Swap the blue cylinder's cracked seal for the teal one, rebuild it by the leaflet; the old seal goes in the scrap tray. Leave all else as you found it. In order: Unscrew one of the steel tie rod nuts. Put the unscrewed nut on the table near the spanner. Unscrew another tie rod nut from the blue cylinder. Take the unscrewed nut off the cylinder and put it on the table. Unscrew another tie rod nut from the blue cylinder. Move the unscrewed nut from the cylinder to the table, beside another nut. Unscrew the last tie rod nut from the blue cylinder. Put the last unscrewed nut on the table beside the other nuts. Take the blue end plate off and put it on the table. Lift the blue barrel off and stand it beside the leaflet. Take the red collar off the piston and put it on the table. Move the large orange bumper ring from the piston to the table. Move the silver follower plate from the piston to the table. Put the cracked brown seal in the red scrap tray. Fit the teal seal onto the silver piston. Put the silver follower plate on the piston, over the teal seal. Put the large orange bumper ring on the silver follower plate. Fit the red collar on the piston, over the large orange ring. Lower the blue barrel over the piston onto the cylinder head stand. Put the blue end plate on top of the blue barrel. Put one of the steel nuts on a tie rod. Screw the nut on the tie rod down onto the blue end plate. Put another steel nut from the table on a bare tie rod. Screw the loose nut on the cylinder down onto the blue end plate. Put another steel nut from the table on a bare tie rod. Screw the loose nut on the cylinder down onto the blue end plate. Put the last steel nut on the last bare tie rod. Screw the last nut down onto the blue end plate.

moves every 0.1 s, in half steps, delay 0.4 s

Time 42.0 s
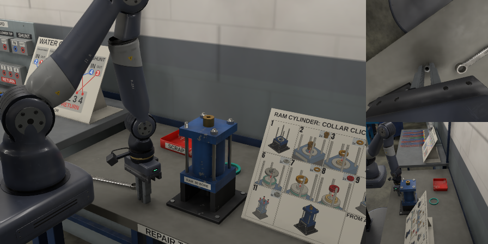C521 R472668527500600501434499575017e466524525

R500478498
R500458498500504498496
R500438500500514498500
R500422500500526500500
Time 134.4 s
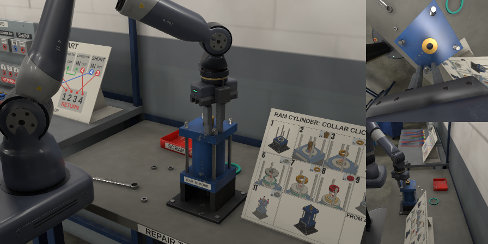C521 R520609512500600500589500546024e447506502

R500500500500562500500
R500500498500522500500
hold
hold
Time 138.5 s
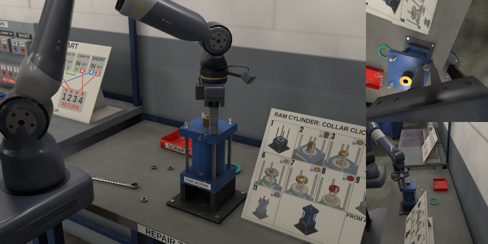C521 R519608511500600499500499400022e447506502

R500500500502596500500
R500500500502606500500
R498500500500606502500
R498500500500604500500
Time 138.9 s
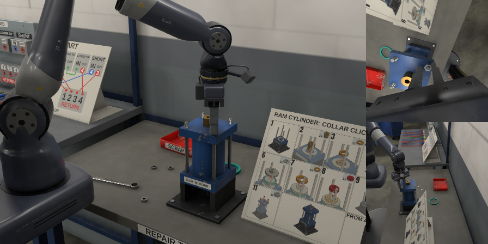C521 R519608512500600499488500401025e447506502

R500500500500606500500
R500498500500608500500
R500498500500608500500
R498498500500606500500
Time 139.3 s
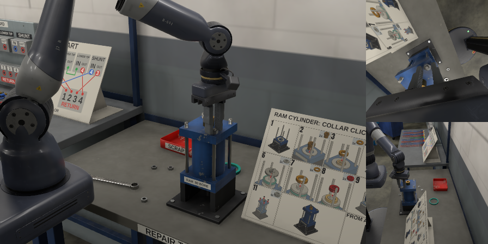C521 R519609512500600500421500439025e447506501

R498500498500606500500
R500500498500606500500
R500500500500606500500
R498500500500606500500
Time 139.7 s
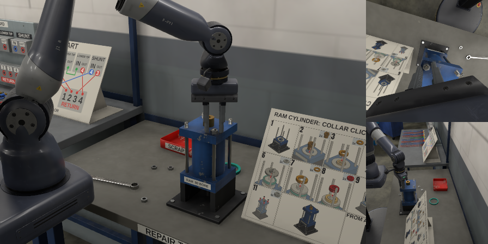C521 R520608512500600500401500515025e447506502

R498500500502606500500
R498498500502606500500
R498498500500608500500
R498500500500606500500
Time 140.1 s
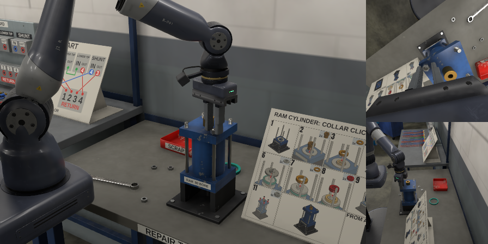C521 R520609512500600500442500582025e447506502

R500500500500606500500
R500500500500608500500
R498498500500606500500
R498498500500608500500
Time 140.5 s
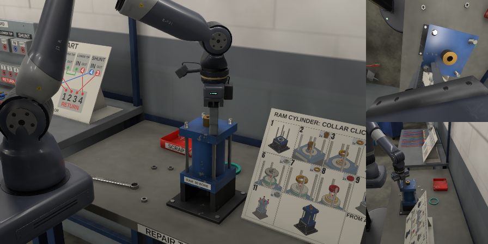C521 R519608512500600500518500598025e447506502

R500498500500608500500
R500500500500606500500
R500500498500606498500
R498500498500606498500
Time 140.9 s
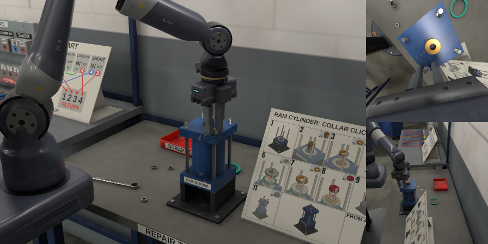C521 R519608512500600500583500555025e447506502

R498498500502582500500
R500500500502542500500
R500500500
hold
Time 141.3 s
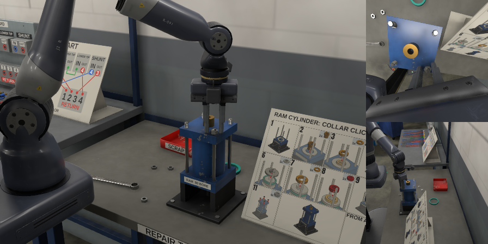C521 R520609512500600499598500478025e447506502

hold
hold
R500498498500500500487
hold
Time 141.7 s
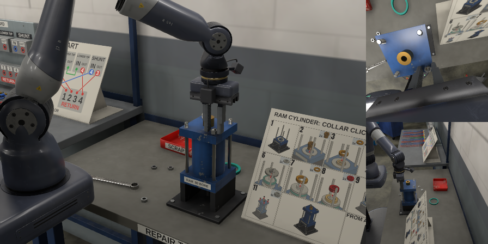C521 R520609512500600500587500452025e447506501

R498500500
hold
R496500502500476500500
R496500502500432502500
R496500502500402502504
R496500500500394500500
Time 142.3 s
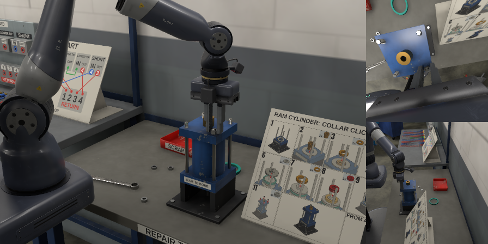C521 R520608511501600500587500452019e447506501

R498500500500392500500
R498500500500392500500
R500500502500394500500
R500500502500394500500
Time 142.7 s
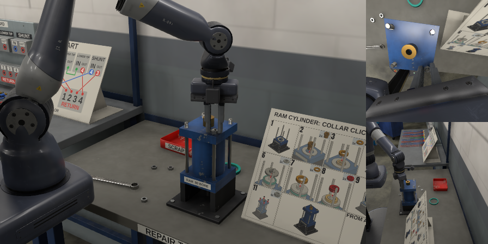C521 R520608511500600500600500492018e447506501

R500500502500394500500
R502500502500394500500
R502500504500392500500
R502500504502392500500
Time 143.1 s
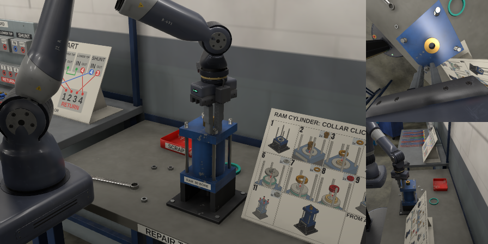C521 R519608511500600500574500567019e447506501

R502500506502392500500
R502500506502392498500
R500500506502392500500
R496500504500394500505
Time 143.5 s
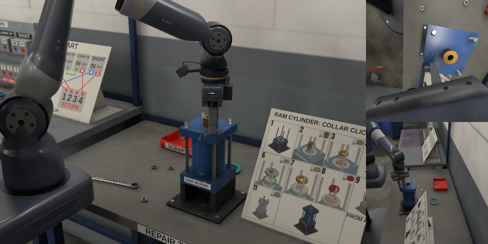C521 R519608511499600499504501600019e447506501

R498500504500394500500
R498500504500392500500
R498500504500392500500
R498500504500392500500
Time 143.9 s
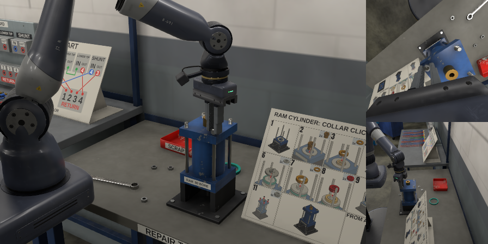C521 R520608511500600500430500572017e447506501

R498500504500392502500
R498500504500392502500
R498500504502392500500
R498500504502392500500
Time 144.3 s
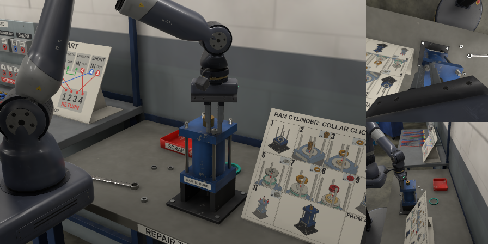C521 R520608511500600499400500500017e447506501

R498500506502394500500
R498500506500394500500
R498500506500418500510
R498500506500460500508
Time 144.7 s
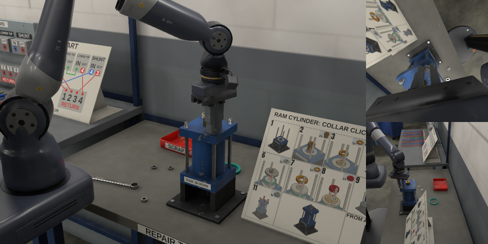C521 R520608511500600499432500427017e447506501

hold
hold
R500500500502524500500
R500500500502566500500
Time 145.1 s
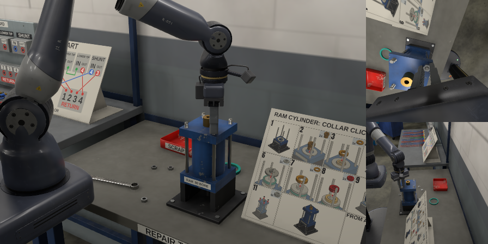C521 R519608511500600499497499400020e447506502

R500498498502596500500
R498498500502606500500
R498498500500606500500
R498500500500608500500
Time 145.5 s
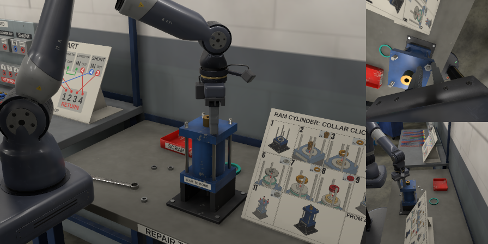C521 R519608512500600499495499400025e447506502

R500500500500608500500
R500500500500606500500
R500500500500606500500
R498500498500606500500
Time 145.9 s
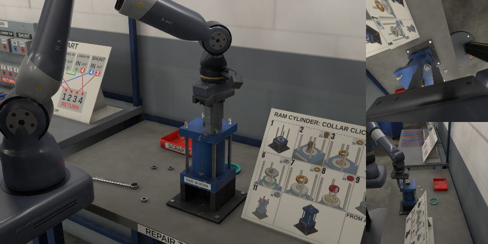C521 R519608512500600500428500431025e447506501

R498498498502606500500
R500498500502608500500
R500500500500608500500
R498500500500608502500
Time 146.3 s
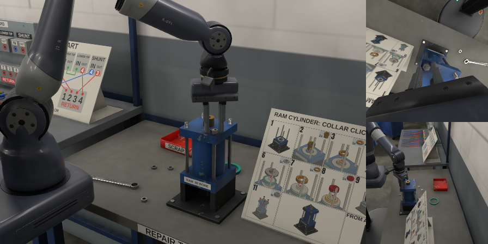C521 R520608512500600500400500504025e447506502

R498500500500608500500
R498498500500608500500
R498498500500608500500
R498498500502608500500
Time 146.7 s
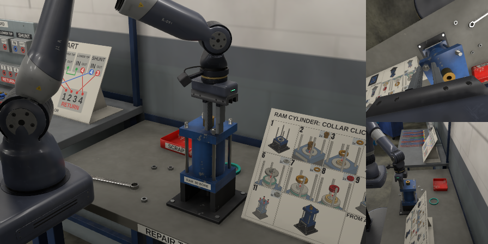C521 R520608512500600500434500575025e447506502

R500500500502606500500
R500500500500606500500
R500500500500606500500
R498498500500606500500
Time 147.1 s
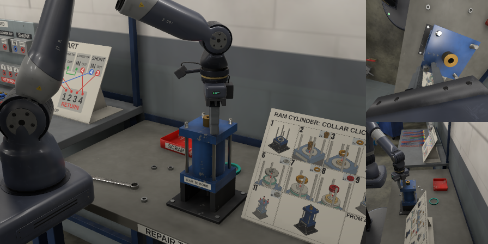C521 R520608512500600499508501600025e447506502

R498498498500608500500
R500498500500606500500
R500500500500608500500
R498500500500608500500
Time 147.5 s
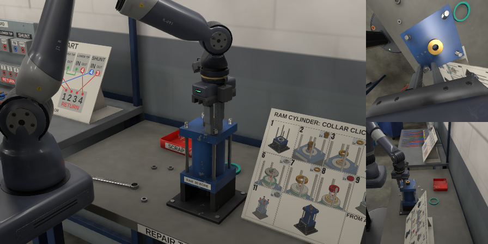C521 R520608512500600500577500563025e447506502

R498500500500582500500
R500498500500540498500
hold
R498500500500500500500
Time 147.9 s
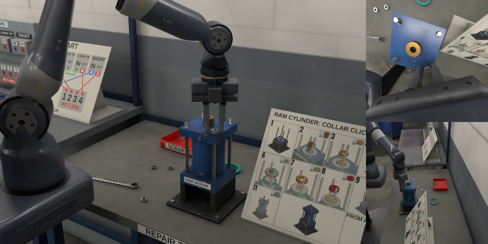C521 R520608512500600500599500487025e447506502

hold
hold
hold
R500498498500500500487
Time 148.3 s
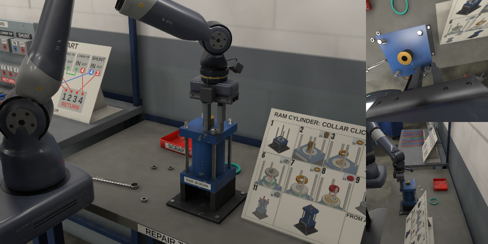C521 R520608512500600500588500452025e447506502

hold
hold
hold
R496500500500476500500
R496500500500434500500
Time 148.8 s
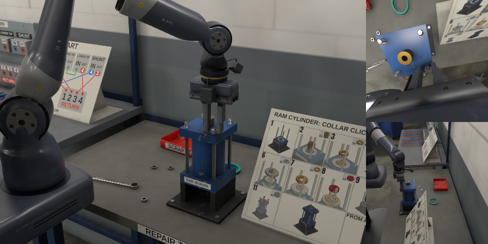C521 R520608512500600500588500452022e447506501

R496498500500404500504
R496498500500394502500
R498498500500394500500
R498498500500392500500
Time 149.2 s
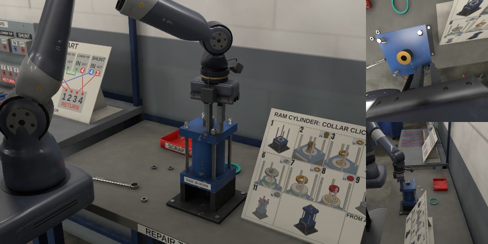C521 R520608511501600500591499458019e447506501

R500498500500394500500
R500498502500392500500
R500498502500392500500
R502498502500392500500
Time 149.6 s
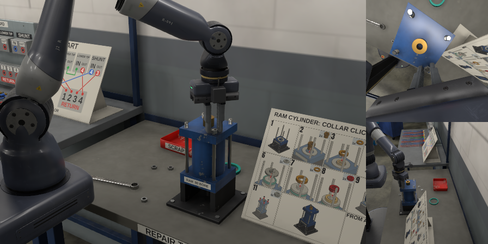C521 R519608511500600500595500532019e447506501

R502498504500394500500
R502498504500392498500
R502498506502394498500
R502498506502394500500
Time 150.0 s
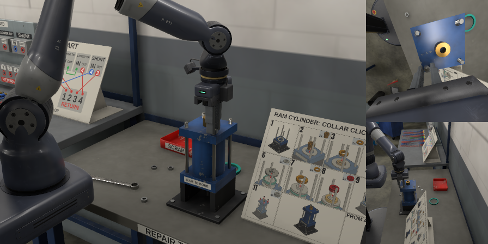C521 R519608511500600500542500591019e447506501

R503498508502392500500
R503498508502394498500
R501500508502394498500
R496500504500392502504
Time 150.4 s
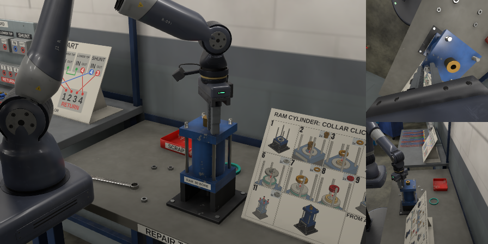C521 R519608511500600499465500593019e447506501

R496500504500392502500
R498500504500392500500
R498500504500394500500
R498500504500394500500
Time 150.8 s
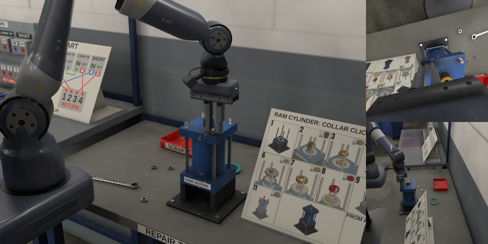C521 R520608511501600500408501540017e447506501

R498500504500392500500
R500500504502392502500
R500500504502392502500
R500500504500392500500
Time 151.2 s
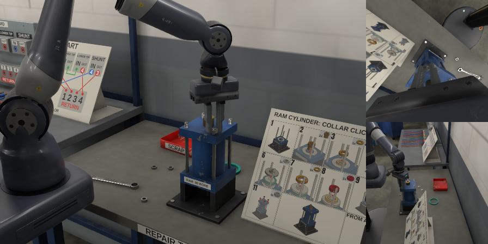C521 R520608511500600499408500461017e447506501

R500500506500416498510
R500500506502460500508
R500500506502490500500
hold
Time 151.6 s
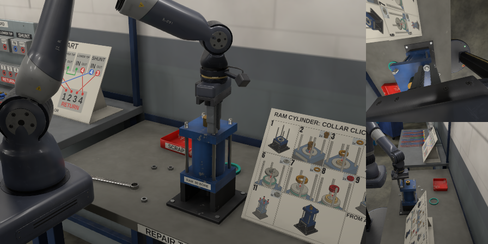C521 R519608511499600500464499407017e447506501

R500498500500524500500
R500498500500568500500
R498500498500598500500
R498500500500606500500
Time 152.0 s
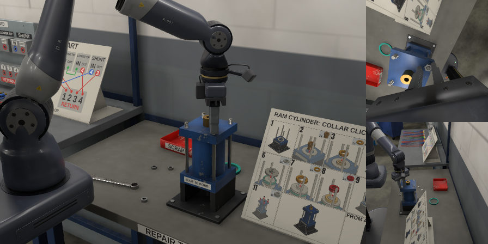C521 R519608512500600500502500400025e447506502

R498498500500608500500
R500498500500606500500
R500500498500606500500
R500500500500606500500
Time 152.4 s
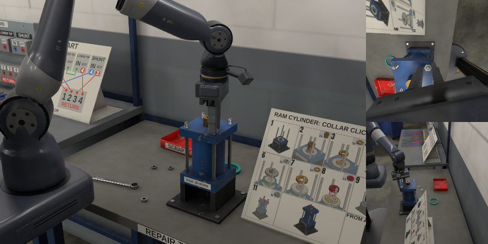C521 R520608512500600500461500408025e447506502

R498500500500606500500
R498498500500606500500
R498498498500608500500
R500500500500608500500
